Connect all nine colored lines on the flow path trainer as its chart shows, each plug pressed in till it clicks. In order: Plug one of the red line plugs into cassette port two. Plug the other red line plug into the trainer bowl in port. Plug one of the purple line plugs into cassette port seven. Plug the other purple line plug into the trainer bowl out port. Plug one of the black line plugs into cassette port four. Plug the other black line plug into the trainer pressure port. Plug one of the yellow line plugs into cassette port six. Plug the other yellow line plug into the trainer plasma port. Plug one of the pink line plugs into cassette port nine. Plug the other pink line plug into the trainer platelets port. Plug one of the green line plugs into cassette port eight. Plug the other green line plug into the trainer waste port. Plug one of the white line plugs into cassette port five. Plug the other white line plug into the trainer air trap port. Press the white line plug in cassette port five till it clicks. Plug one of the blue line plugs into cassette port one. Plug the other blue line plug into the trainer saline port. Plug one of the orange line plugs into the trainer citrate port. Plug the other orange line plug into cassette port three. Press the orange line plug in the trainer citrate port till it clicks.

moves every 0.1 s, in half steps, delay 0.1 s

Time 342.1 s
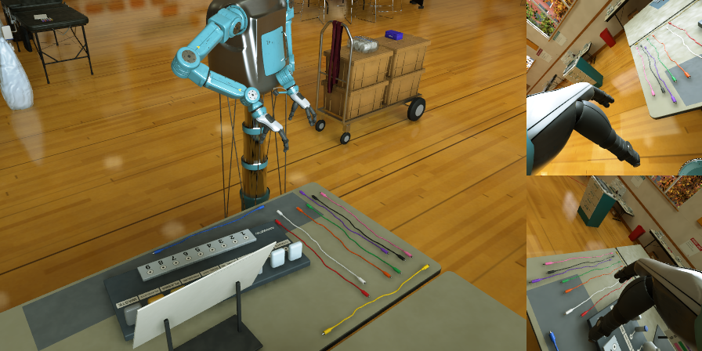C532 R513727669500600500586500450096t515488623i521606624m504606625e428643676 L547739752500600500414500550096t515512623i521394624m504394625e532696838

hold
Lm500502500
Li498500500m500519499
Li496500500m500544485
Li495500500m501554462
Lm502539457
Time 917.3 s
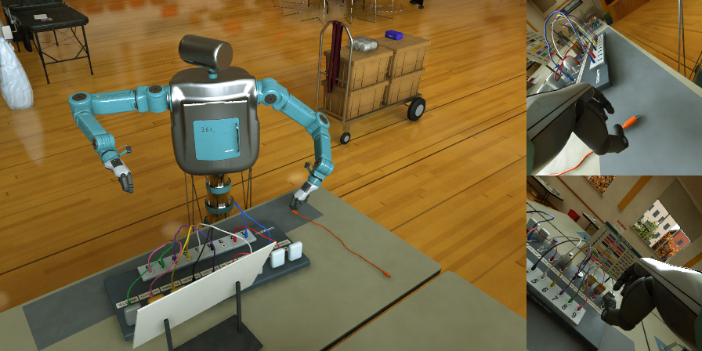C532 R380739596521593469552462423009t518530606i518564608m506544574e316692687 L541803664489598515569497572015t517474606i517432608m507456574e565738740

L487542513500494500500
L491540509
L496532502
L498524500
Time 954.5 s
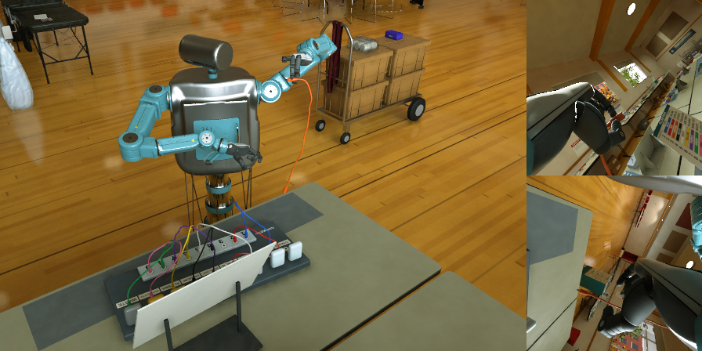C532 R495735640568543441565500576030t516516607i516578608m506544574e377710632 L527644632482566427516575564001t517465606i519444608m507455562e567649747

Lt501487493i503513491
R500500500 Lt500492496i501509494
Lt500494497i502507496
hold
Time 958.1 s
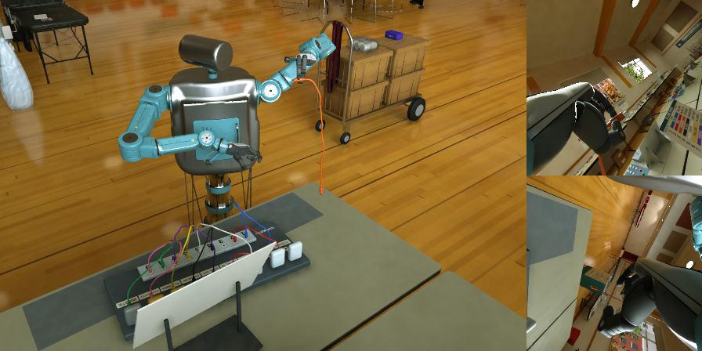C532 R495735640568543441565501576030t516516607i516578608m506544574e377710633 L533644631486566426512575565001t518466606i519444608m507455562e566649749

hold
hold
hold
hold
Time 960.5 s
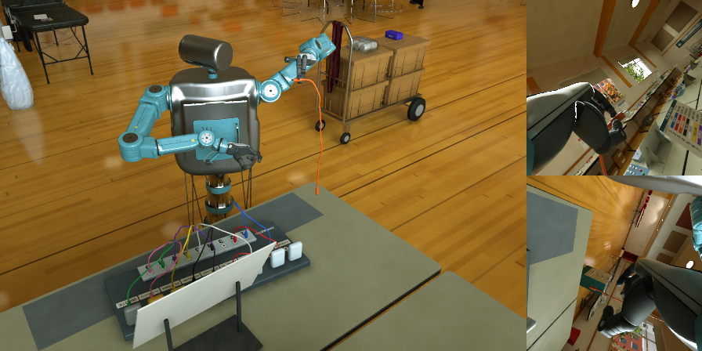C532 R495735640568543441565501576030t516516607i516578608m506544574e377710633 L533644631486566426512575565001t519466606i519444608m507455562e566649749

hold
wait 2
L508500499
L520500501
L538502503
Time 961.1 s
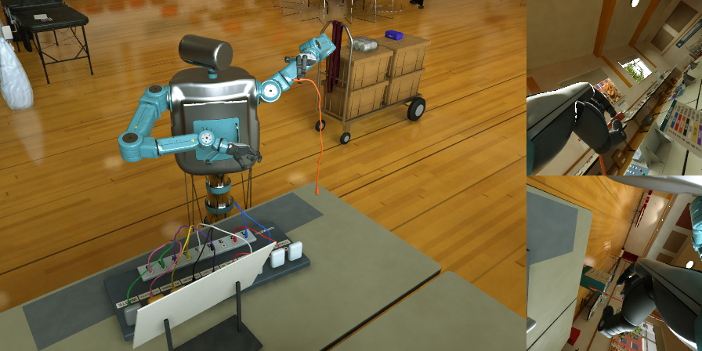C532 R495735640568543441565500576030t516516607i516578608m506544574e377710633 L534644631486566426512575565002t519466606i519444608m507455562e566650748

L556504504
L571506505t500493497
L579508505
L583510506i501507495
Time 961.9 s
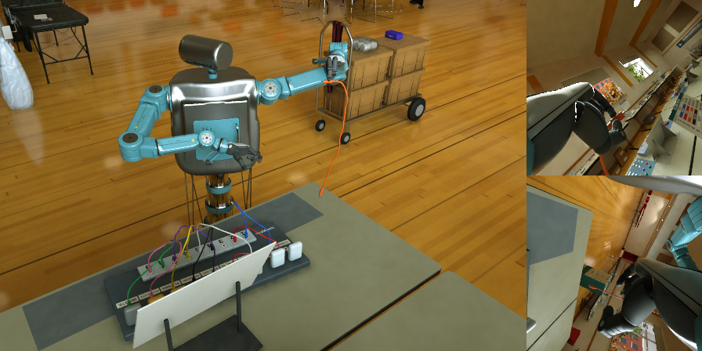C532 R495735640568543441565500576030t516516607i516578608m506544574e377710632 L562647634486566426512575565001t519466606i520444608m507455562e580677741

L582510504t501488494i497511492
L580508505t503489495i497510494
L574510503t502492496i500509494
L560516492t502490495i500510493
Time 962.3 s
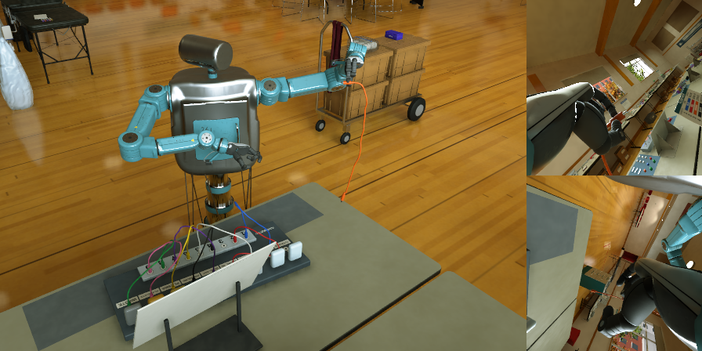C532 R495735640568543441565501576030t516516607i516578608m506544574e377710633 L579648635486566426512575565001t518465606i521444608m507455562e582682738

L541522477t502489494i501511492
L517528463t501489495i502510494
L501534452t500493497i501506496
L492536446
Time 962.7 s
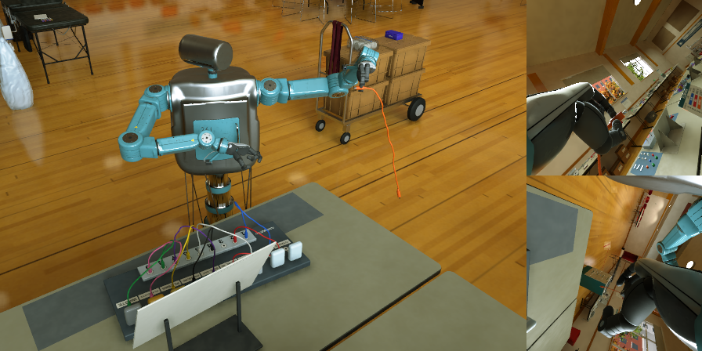C532 R495735640568543441565501576030t516516607i516578608m506544574e377710633 L588652632486566426512575565001t519466607i519444608m507455562e583688731

L488538445
L486536443
L486536443
L488534449
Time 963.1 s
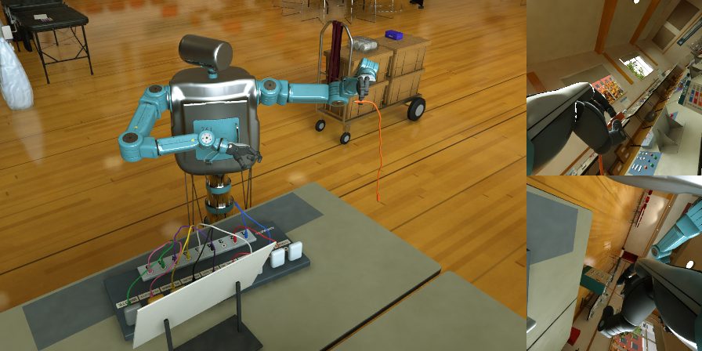C532 R495735640568543441565501576030t516516607i516578608m506544574e377710633 L586661619486566426512575565001t519466607i519444608m507455562e583694722

L491530457
L494520470
L495512482
L497506492
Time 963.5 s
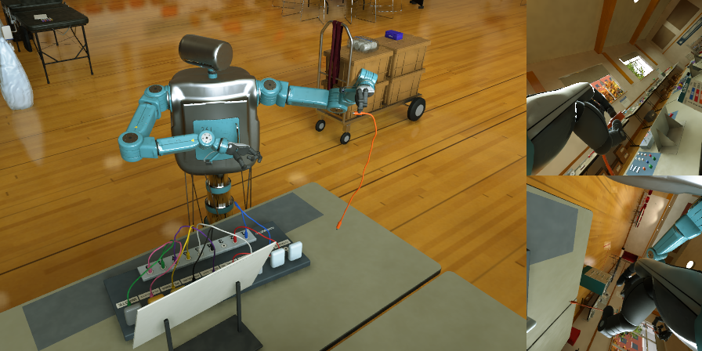C532 R495735640568543441565501576030t516516607i516578608m506544574e377710633 L584667610486566426512575565001t518466607i519444608m507455562e582698715

hold
hold
hold
hold
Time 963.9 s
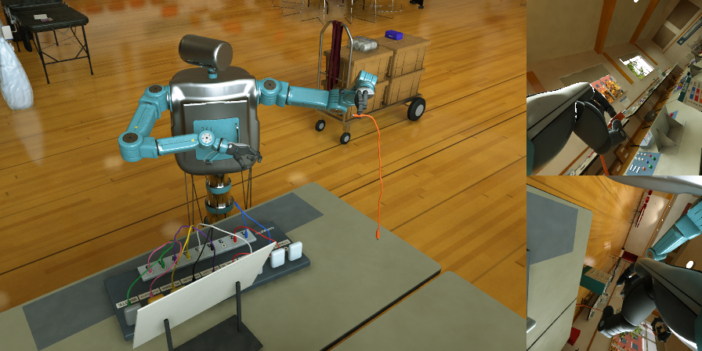C532 R495735640568543441565501576030t516516607i516578608m506544574e377710633 L584668609486566426512575565002t518466607i519444608m507455562e582698714

hold
L498500500
L494498502
L486496505
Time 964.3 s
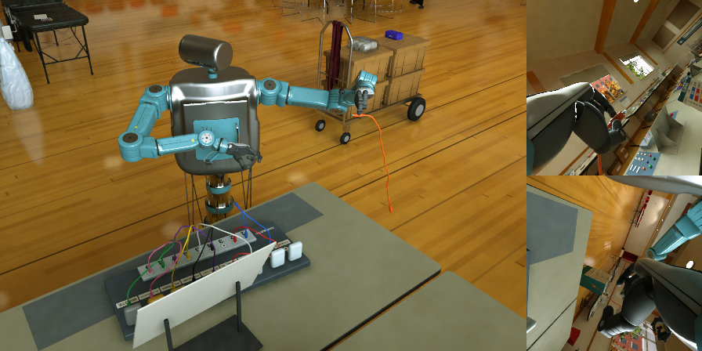C532 R495735640568543441565501576030t516516607i516578608m506544574e377710633 L584668609486566426512575565002t518466607i519444608m507455562e582698714

L476494506
L468490508500502500500
L461488511
L453486513i502508496
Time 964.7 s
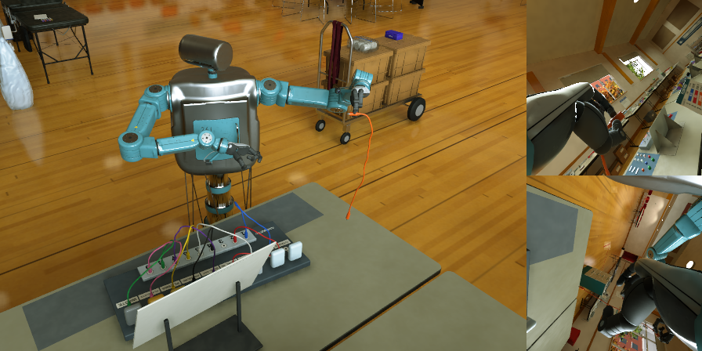C532 R495735640568543441565501576030t516516607i516578608m506544574e377710633 L579667610486566426512575565002t518466607i519444608m507455562e583697716

L445484514
L437482516t500491496i502509495
L427480519t500490495i501510493
L419478522t500488494i501511492
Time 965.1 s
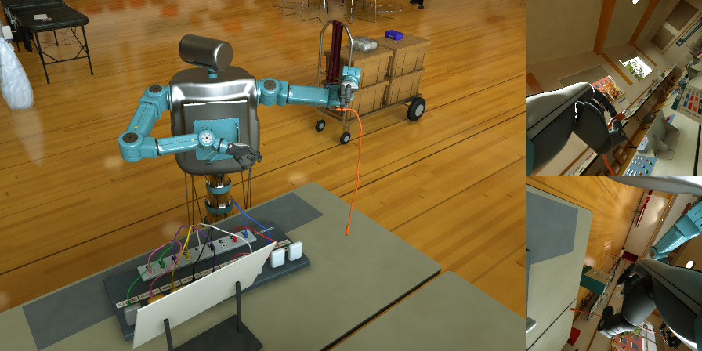C532 R495735640568543441565501576030t516516607i516578608m506544574e377710633 L570664612486566426512575565001t518466607i520444608m507455562e583695719

L413476524t501487493i502512491
L405474525t501486493i502514491
L400472527500502500500
L396470527
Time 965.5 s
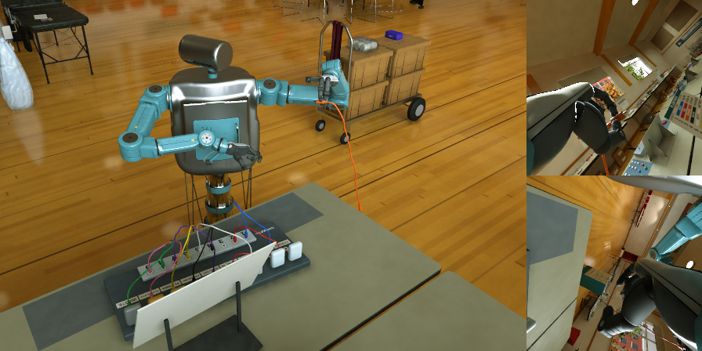C532 R495735640568543441565501576030t516516607i516578608m506544574e377710633 L550658617486566426512575565001t518465606i522444608m507455562e583694716

L398472527
L401474525
L409474524
L417476522
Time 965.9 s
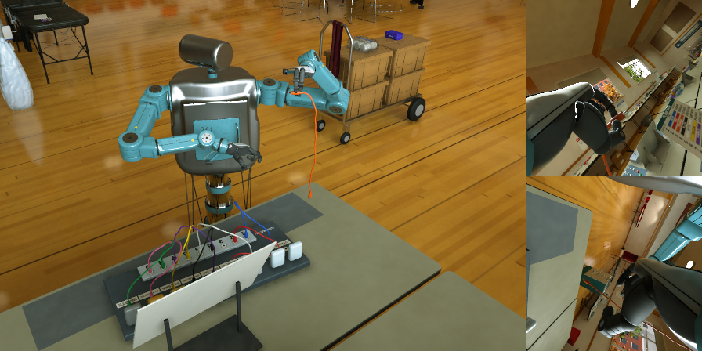C532 R495735640568543441565501576030t516516607i516578608m506544574e377710633 L531653622486566426512575565001t518465607i520444608m507455562e580692702

L423478519500502500500
L431482517
L441484516
L451486513e478466467
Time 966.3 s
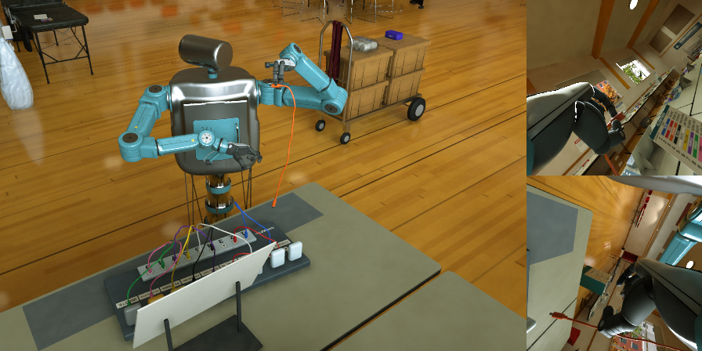C532 R495735640568543441565501576030t516516607i516578608m506544574e377710633 L512648627485566426513575565001t518465607i520444608m507455562e574686688

L457488511t503486492
L465490510
L472492508t502487494i501512492
L482494505t501492496i500508494
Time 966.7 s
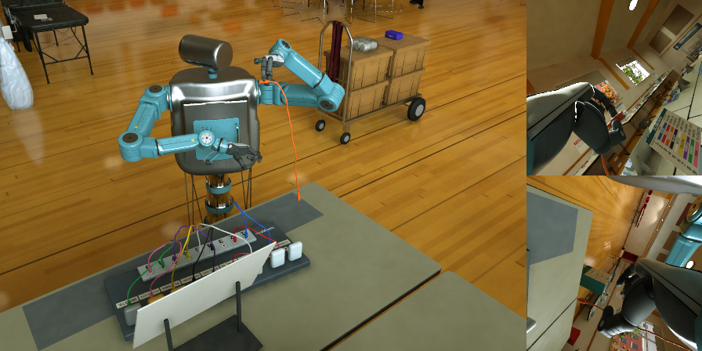C532 R495735640568543441565501576030t516516607i516578608m506544574e377710633 L502645630485566426513575565001t518466606i520444608m507455562e569679682

L490498503t501494497i500507495
hold
hold
Li501506496
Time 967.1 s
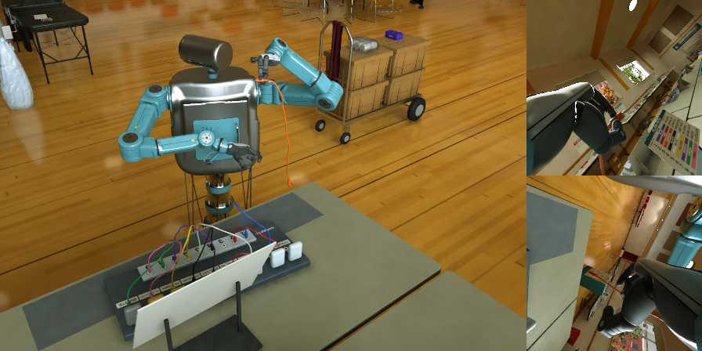C532 R495735640568543441565501576030t516516607i516578608m506544574e377710633 L500645630485566427513575565002t519466607i519444608m507455562e567678680

hold
L500498500
hold
hold
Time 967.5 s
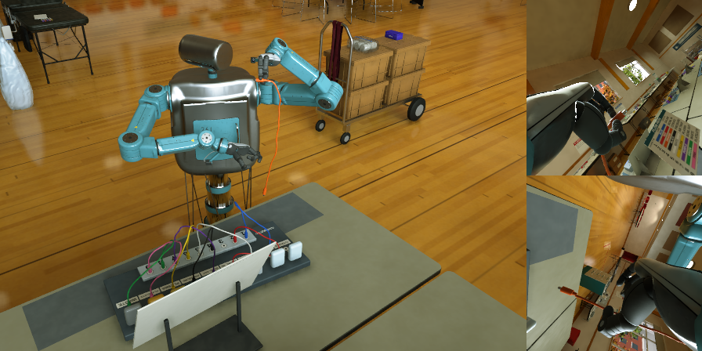C532 R495735640568543441565501576030t516516607i516578608m506544574e377710633 L500644630485566427513575565002t519466606i519444608m507455562e567677680

hold
hold
hold
hold
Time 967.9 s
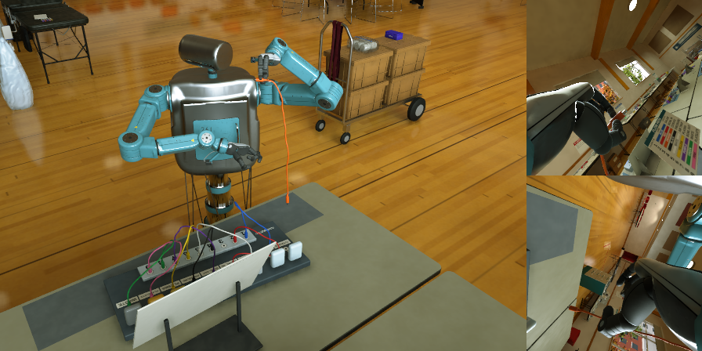C532 R495735640568543441565501576030t516516607i516578608m506544574e377710633 L500644630485566427513575565002t519466606i519444608m507455562e567677680

hold
hold
hold
hold
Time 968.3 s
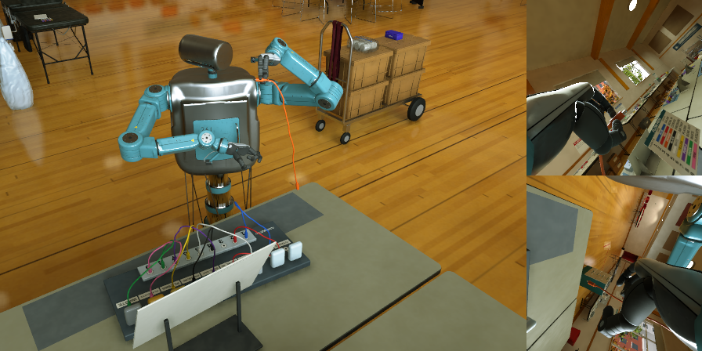C532 R495735640568543441565501576030t516516607i516578608m506544574e377710633 L500644630485566427513575565002t519466606i519444608m507455562e567677680

hold
hold
hold
hold
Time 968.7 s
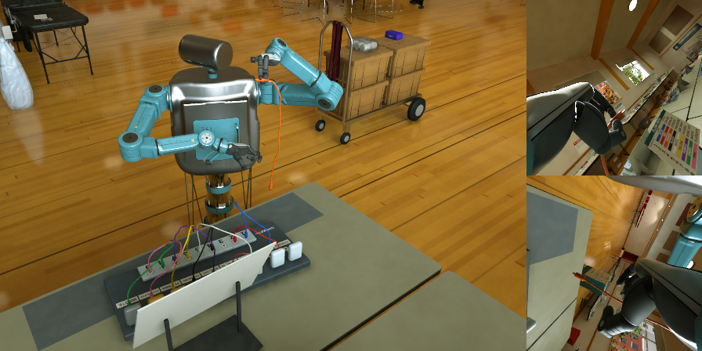C532 R495735640568543441565501576030t516516607i516578608m506544574e377710633 L500644630485566427513575565002t519466606i519444608m507455562e567677680

hold
hold
hold
hold
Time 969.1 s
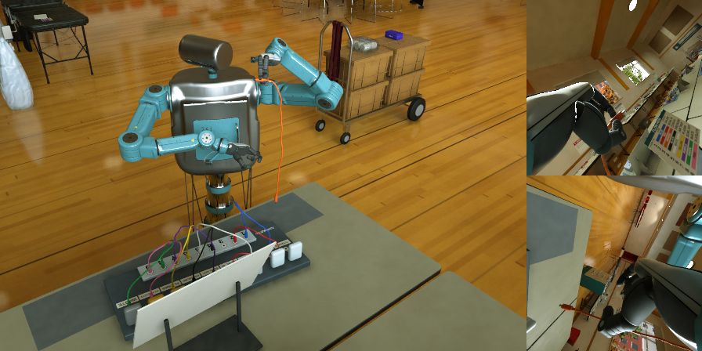C532 R495735640568543441565501576030t516516607i516578608m506544574e377710633 L500644630485566427513575565002t519466606i519444608m507455562e567677680

hold
hold
hold
hold
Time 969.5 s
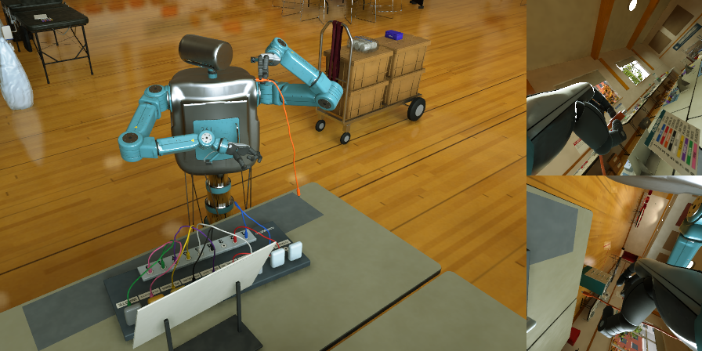C532 R495735640568543441565501576030t516516607i516578608m506544574e377710633 L500644630485566427513575565002t519466606i519444608m507455562e567677680

hold
hold
hold
hold
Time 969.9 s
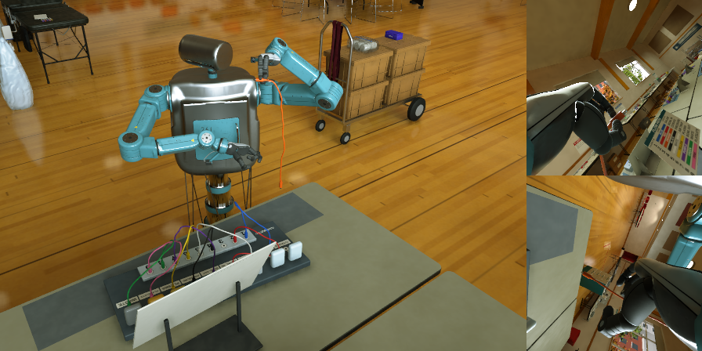C532 R495735640568543441565501576030t516516607i516578608m506544574e377710633 L500644630485566427513575565002t519466606i519444608m507455562e567677680

Lt499493497
hold
hold
hold
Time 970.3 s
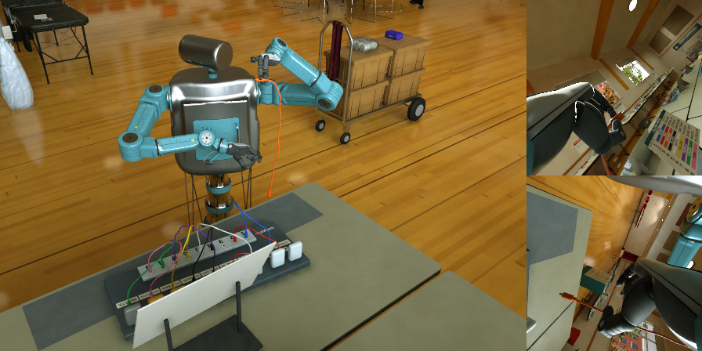C532 R495735640568543441565501576030t516516607i516578608m506544574e377710633 L500644630485566427513575565002t518466606i519444608m507455562e567677680

hold
hold
hold
hold
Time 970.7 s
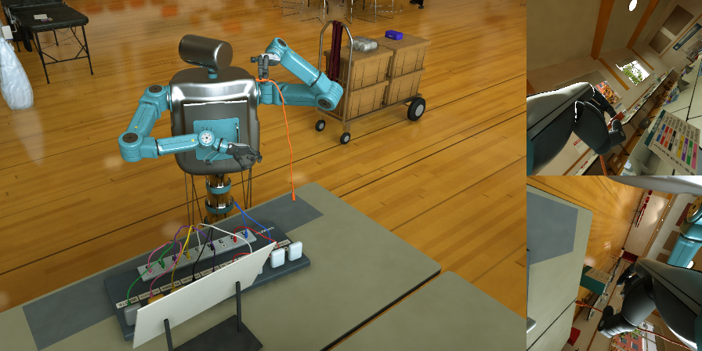C532 R495735640568543441565501576030t516516607i516578608m506544574e377710633 L500644630485566427513575565002t518466606i519444608m507455562e567677680

hold
hold
hold
hold
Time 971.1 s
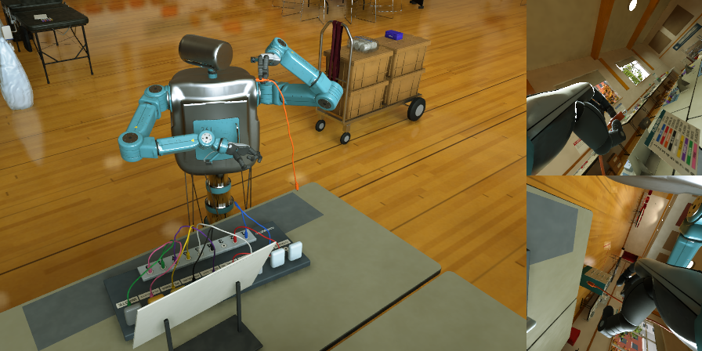C532 R495735640568543441565501576030t516516607i516578608m506544574e377710633 L500644630485566427513575565002t518466606i519444608m507455562e567677680

hold
hold
hold
hold
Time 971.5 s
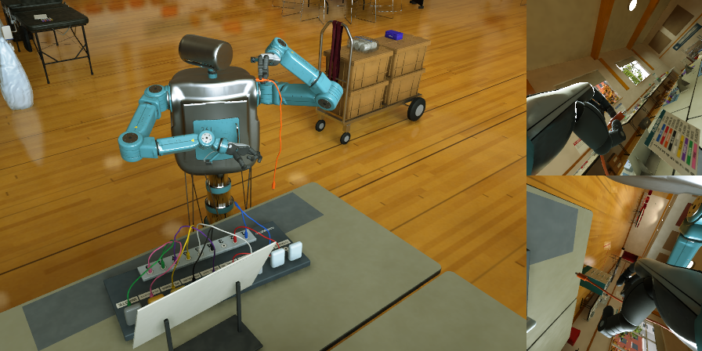C532 R495735640568543441565501576030t516516607i516578608m506544574e377710633 L500644630485566427513575565002t518466606i519444608m507455562e567677680

hold
hold
hold
hold
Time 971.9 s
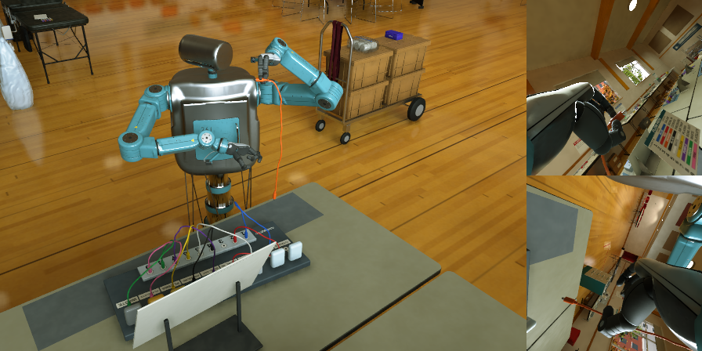C532 R495735640568543441565501576030t516516607i516578608m506544574e377710633 L500644630485566427513575565001t518466606i519444608m507455562e567677680

hold
hold
hold
hold
